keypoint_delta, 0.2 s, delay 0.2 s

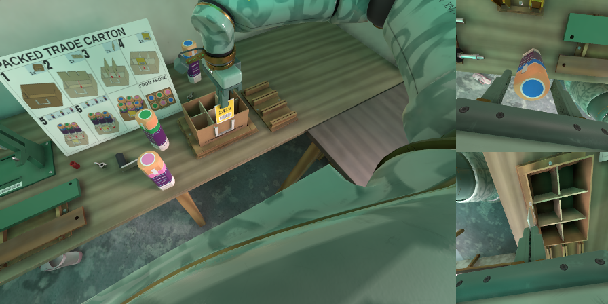R -13 399 374, 4 100 -3, -49 5 87, 1. L -714 437 -51, 0 100 -1, 93 0 36, 68. Base. Camera 585, 0 88 48, 100 0 0

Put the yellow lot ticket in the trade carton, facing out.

R500516498491502508496500501 L500500500
